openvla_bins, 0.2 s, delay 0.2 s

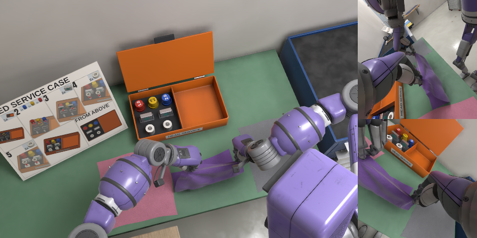R 203 132 1235, 8 57 82, -30 -77 56, 0, tips 14 39 125, 24 48 125, 6 49 126, -10 43 56. L 35 158 1197, 5 41 91, -97 25 -6, 0, tips 15 -40 126, 21 -52 126, 3 -49 127, -13 -47 122. Base. Camera 1300, -3 -41 -91

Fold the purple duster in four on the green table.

128 132 131 128 128 128 0 128 128 128 128 128 128 128 128 128 128 128 128 129 133 130 128 128 128 0 128 128 128 128 128 128 128 128 128 128 128 128 128 128 128
